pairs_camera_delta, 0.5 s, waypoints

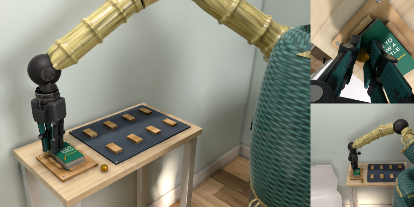R -307 120 940, -3 91 41, 96 15 -25, 17. Camera 551, 3 -92 -40

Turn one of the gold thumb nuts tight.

position x=+1 y=-1 z=+1 rotation rx=+0.0 ry=-5.5 rz=-2.3 grip=+15
